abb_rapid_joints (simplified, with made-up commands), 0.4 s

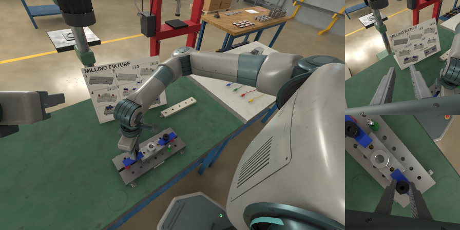R joints 72 13 -95 107 -109 87 -105, 479 32 969, 0 0 -100, -35 94 0, 30. L joints 73 58 -52 127 -98 64 18, 594 164 1316, 50 -61 -61, -77 -64 0, 35. Torso joints 875. Camera 220 255 1603, 29 -60 -75, -84 -54 10
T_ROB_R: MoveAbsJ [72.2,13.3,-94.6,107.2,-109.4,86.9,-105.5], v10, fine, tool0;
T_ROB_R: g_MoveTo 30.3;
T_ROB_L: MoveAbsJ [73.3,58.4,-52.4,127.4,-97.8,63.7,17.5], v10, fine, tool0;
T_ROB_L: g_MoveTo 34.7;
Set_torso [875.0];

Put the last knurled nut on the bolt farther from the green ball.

T_ROB_R: MoveAbsJ [71.3,13.3,-94.9,106.5,-110.3,86.5,-104.0], v10, fine, tool0;
T_ROB_R: g_MoveTo 0.0;
